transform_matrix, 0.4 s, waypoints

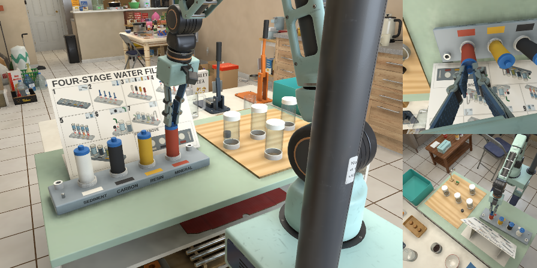R 515 83 159, 26 7 -96, -26 97 0, 13. Base. Camera -300 415 483, 81 -43 -39, -47 -88 -2
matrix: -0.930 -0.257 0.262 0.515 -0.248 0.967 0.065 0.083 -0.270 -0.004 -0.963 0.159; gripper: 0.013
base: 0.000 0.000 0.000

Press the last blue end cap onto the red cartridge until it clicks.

matrix: -0.930 -0.257 0.262 0.515 -0.248 0.967 0.064 0.083 -0.270 -0.005 -0.963 0.153; gripper: 0.030
